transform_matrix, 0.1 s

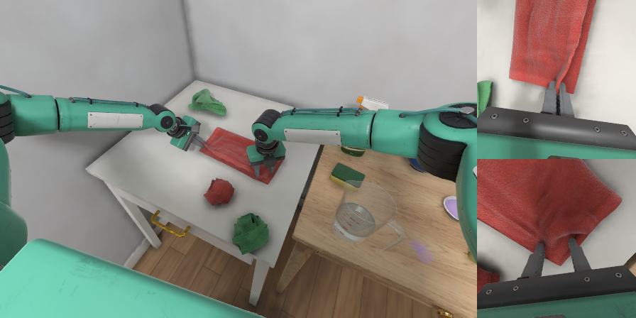R 616 81 781, 7 -2 -100, 51 -86 5, 40. L 676 333 782, 43 -38 -82, -83 21 -52, 3. Base. Head 17 48. Camera 131 25 1379, 64 19 -75, 29 -96 0
right matrix: 0.858 0.510 0.069 0.616 0.512 -0.859 -0.017 0.081 0.050 0.049 -0.998 0.781; gripper: 0.040
left matrix: -0.366 -0.827 0.426 0.676 -0.903 0.205 -0.377 0.333 0.224 -0.523 -0.822 0.782; gripper: 0.003
base: 0.000 0.000 0.000
head: 0.295 0.837

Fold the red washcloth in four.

right matrix: 0.857 0.511 0.068 0.615 0.513 -0.858 -0.016 0.077 0.050 0.049 -0.998 0.780
left matrix: -0.368 -0.828 0.424 0.676 -0.903 0.208 -0.376 0.333 0.223 -0.521 -0.824 0.782; gripper: 0.001
head: 0.295 0.835
